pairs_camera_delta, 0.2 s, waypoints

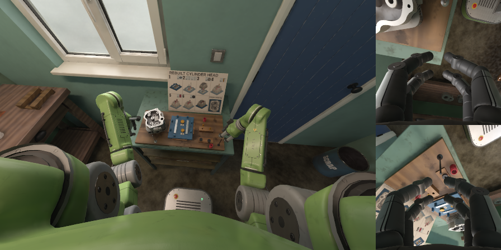R 210 53 717, -24 35 90, -60 68 -42, 18, tips 18 -17 146, 18 17 147, -18 17 147, -18 -17 147. L -333 37 736, -3 52 85, 9 85 -52, 17, tips 18 17 147, 18 -16 146, -18 -16 147, -18 16 147. Base. Head 5 58. Camera 804, 0 -53 -85

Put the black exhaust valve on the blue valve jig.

R: position x=-11 y=+4 z=-3 rotation rx=+0.1 ry=-0.6 rz=-1.0 grip=-1 thumb thumb_x=+0 thumb_y=+0 thumb_z=+0 index index_x=+0 index_y=+0 index_z=+0 middle middle_x=+0 middle_y=+0 middle_z=+0 ring ring_x=+0 ring_y=+0 ring_z=+0 | L: position x=+0 y=+0 z=+0 rotation rx=+0.1 ry=+0.0 rz=+0.0 grip=+1 thumb thumb_x=+0 thumb_y=+0 thumb_z=+0 index index_x=+0 index_y=-1 index_z=+0 middle middle_x=+0 middle_y=+0 middle_z=+0 ring ring_x=+0 ring_y=+0 ring_z=+0 | base forward=+0 left=+0 turn_left=+0.0 | head pan=+0.1 tilt=+0.0
